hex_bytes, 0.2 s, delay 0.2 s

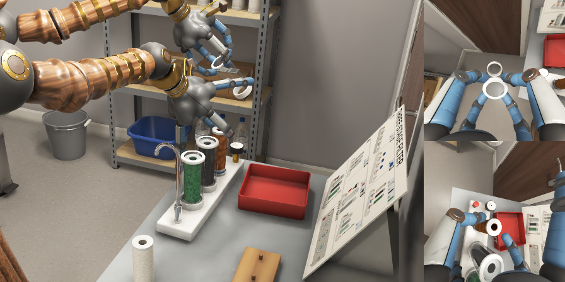R 38 545 1122, 55 74 38, 58 -1 -82, 56, tips 0 -38 179, 146 0 157, 0 38 179, -144 0 159. L 41 438 1346, 60 77 22, 52 -16 -84, 47, tips 0 33 178, 31 0 177, 0 -33 178, -36 0 178. Camera 1564, 2 46 89, 100 -4 0

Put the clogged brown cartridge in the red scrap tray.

7F27FF80D800800800B5A800800800800800800800800800800800800800800800800800800D5780080080081480A8148008008008077F77F4
